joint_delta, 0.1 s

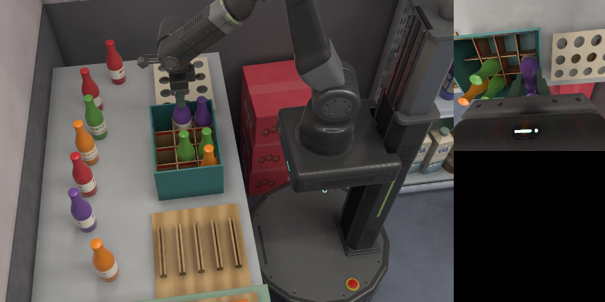R joints 9 30 102 0 47 -9, 451 -131 176, 0 0 -100, 0 -100 0, 27. Torso joints 473. Base. Camera 453 873 1238, -8 -60 -79, -99 14 0

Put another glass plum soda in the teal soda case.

R500525509500467500473 B500500500
